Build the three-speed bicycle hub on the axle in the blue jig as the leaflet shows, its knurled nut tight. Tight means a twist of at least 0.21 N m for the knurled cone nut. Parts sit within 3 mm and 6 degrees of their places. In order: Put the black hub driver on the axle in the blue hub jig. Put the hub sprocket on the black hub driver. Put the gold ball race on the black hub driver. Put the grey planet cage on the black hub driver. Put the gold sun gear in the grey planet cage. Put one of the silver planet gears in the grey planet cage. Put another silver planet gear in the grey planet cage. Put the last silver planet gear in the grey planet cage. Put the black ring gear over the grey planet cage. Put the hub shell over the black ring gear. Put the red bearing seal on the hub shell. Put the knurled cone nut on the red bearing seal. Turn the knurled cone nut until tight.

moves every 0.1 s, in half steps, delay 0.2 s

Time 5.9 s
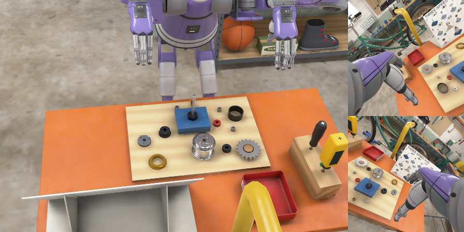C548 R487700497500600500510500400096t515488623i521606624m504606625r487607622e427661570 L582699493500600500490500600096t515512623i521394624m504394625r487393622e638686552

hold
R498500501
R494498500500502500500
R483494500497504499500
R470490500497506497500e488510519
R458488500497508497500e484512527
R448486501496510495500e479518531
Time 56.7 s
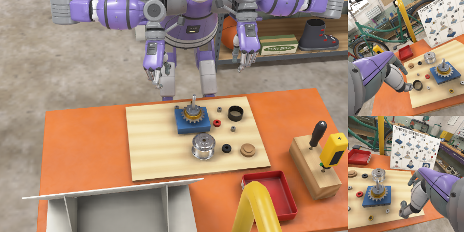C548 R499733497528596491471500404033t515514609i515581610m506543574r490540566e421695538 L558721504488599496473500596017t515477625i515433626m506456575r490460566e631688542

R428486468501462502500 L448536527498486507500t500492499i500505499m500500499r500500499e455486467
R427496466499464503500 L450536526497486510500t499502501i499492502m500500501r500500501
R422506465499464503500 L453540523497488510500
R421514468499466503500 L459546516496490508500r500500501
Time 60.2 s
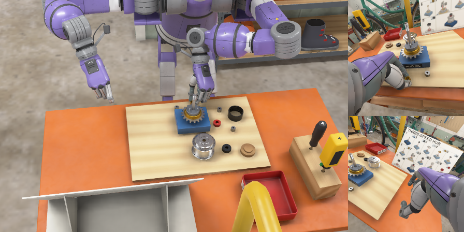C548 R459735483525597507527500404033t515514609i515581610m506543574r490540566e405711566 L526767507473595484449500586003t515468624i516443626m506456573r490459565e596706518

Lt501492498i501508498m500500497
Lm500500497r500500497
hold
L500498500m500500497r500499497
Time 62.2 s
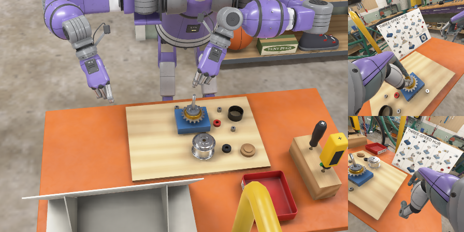C548 R459735483525597507527500404033t515514609i515581610m506543574r490540566e405711566 L526729492470595508523499597003t515467625i516442626m506456565r490458557e619693530

L498516475500508500500
L499518490
L499512498
hold
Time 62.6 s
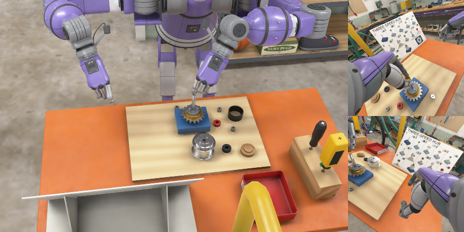C548 R459735483525597507527500404033t515514609i515581610m506543574r490540566e405711566 L525730484471595511533499594003t515467625i516442626m506456565r490458557e618696529

L500500500498500501500
hold
hold
hold
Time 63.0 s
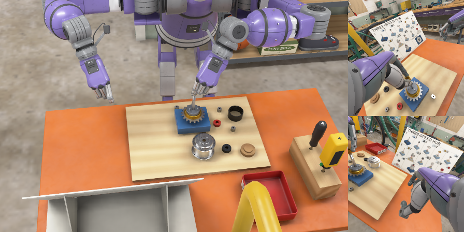C548 R459735483525597507527500404033t515514609i515581610m506543574r490540566e405711566 L525731484471595510533500594003t515467625i516442626m506456565r490458557e618697528

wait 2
L500502500
L500504500
L500506500
L500508500
L500508500
L500508500
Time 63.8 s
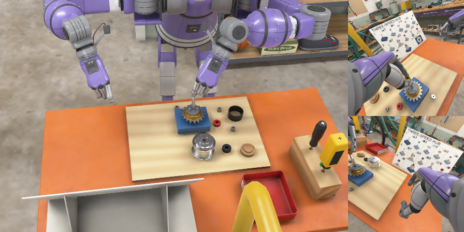C548 R459735483525597507527500404033t515514609i515581610m506543574r490540566e405711566 L525732484471595510533500594003t515467625i516442626m506456565r490458557e618697528

hold
hold
hold
L502510499
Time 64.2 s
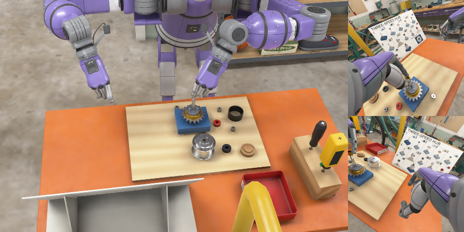C548 R459735483525597507527500404033t515514609i515581610m506543574r490540566e405711566 L525733484471595510533500594003t515467625i516442626m506456565r490458557e618698528

L502520499
L500530500
L500536500e499510498
L500538500
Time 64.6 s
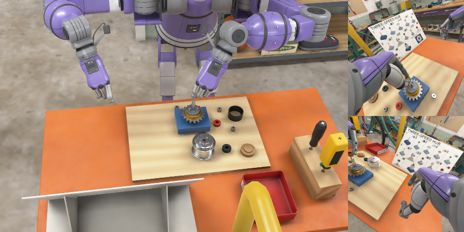C548 R459735483525597507527500404033t515514609i515581610m506543574r490540566e405711566 L525735484471595510533500594003t515467625i516442626m506456565r490458557e619699528

L500538500
L500534500
L500526500
L500520500
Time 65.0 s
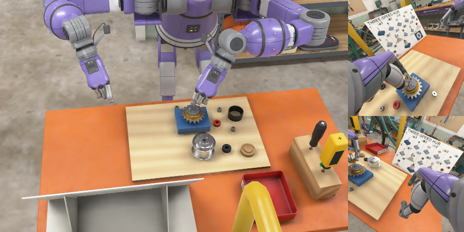C548 R459735483525597507527500404033t515514609i515581610m506543574r490540566e405711566 L525743484471595510533500594003t515467625i516442626m506456565r490458557e619702528

L500516500
L500510500
L500506500t501494498i501506498
Lt500498499i500502499
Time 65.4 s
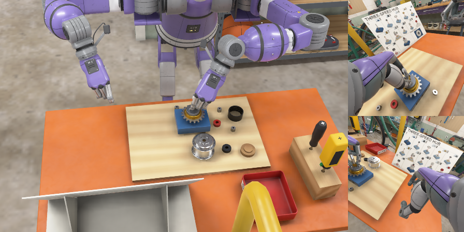C548 R459735483525597507527500404033t515514609i515581610m506543574r490540566e405711566 L525748484471595510533500594003t515467625i516442626m506456565r490458557e619705528

Lt500501500i500499500
Lt500501500i500499500
Lt500502500i500498500
Lt500503500i500497500
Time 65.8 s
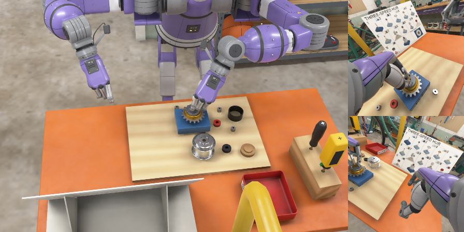C548 R459735483525597507527500404033t515514609i515581610m506543574r490540566e405711566 L525749484471595510533500594004t515468624i516441626m506456565r490458557e619705528

Lt500506500i499493500m500500502r500501501
Li499492499m500499504r500501505
Lt500502500m500500504r500502506
L500498500i500498500m500500504r500501506
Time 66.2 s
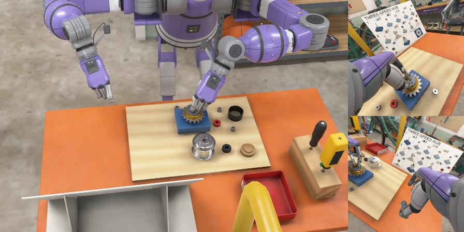C548 R459735483525597507527500404033t515514609i515581610m506543574r490540566e405711566 L525749484471595510533500594009t515471624i516438626m506456565r490458557e619705528

L508494497t500498500i500501500r500501504
L515490495499500498500m500500502
L525484493499500496500m500500502
L535476492497500492500m500500502r500500501
